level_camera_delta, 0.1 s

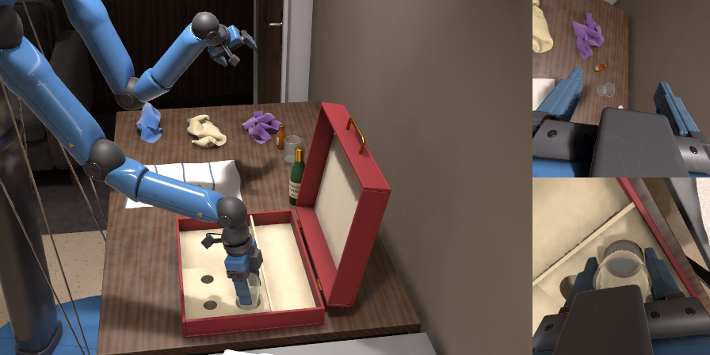R -23 1094 1232, 20 98 -6, -29 0 -96, 59. L -74 763 1925, 37 62 69, 86 -51 -1, 94. Base. Camera 1172, 1 53 85, 100 -1 0

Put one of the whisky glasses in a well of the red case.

R500506500500500500495 L500500500 B500500500
